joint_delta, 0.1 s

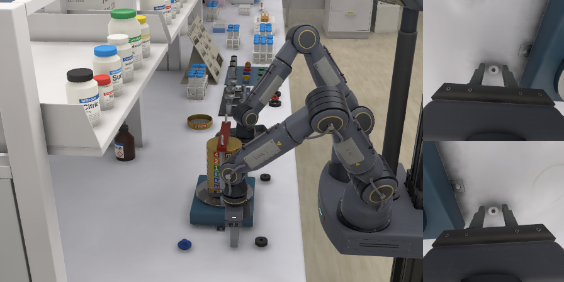R joints -22 37 -8 108 -22 43 33, 430 -104 13, 0 0 -100, 0 -100 0, 40. L joints 18 29 12 106 -36 49 18, 441 278 14, -1 0 -100, 0 -100 0, 40. Torso joints 534. Base. Camera 366 1584 937, 10 -90 -43, -99 -10 -1

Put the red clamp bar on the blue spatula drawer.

R496487503497504518499506 L498486505498509516494500 B500500500
